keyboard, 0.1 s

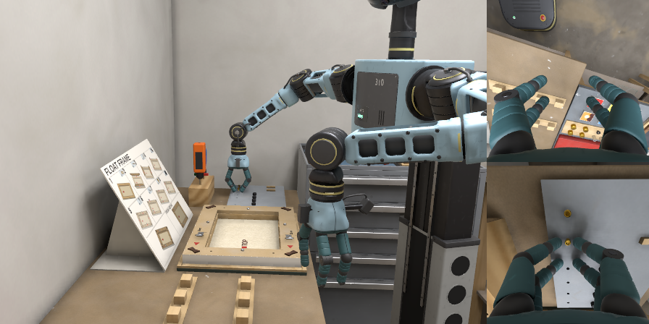R -15 488 1691, 0 100 -4, 100 0 -5, 15, tips 19 -16 131, 19 15 131, -19 15 131, -19 -15 131. L 147 367 753, 0 100 0, 24 0 -97, 59, tips 18 38 131, 19 -38 131, -19 -38 131, -19 38 131. Base. Camera 503, 0 22 98, 100 -1 0

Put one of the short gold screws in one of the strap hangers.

R> x1 thumb 0 1 0 index 0 -3 0 middle 0 -3 0 ring 0 3 0
